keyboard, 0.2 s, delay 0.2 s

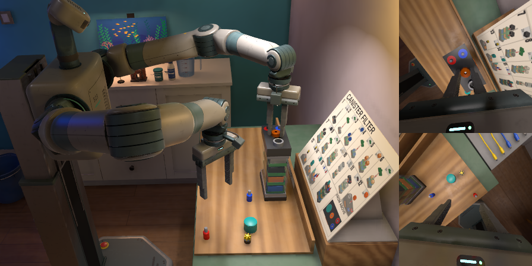R 11 729 880, 0 100 0, -78 0 -62, 88. L 221 664 1076, 0 100 1, 92 1 -38, 30. Base. Camera 1720, -3 52 85, 100 5 0

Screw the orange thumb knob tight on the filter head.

L> f1 w1 e9 x3
